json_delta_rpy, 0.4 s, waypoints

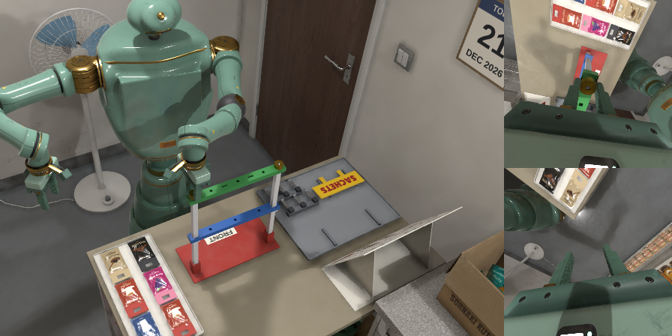R 399 -411 352, 1 0 -100, 87 -49 0, 55. L 547 -15 403, 0 0 -100, -98 -21 0, 27. Base. Camera 1556 -291 1543, -65 29 -70, 35 94 7

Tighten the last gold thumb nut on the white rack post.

{"right": {"position": {"x": 0.1, "y": -0.1, "z": -0.1}}, "left": {"position": {"x": -0.1, "y": 0.4, "z": -0.5}, "rotation": {"roll": 0.0, "pitch": 0.0, "yaw": 0.1}, "grip": 0.43}, "base": {"forward": 0.1, "left": -0.2, "turn_left": 0.0}}
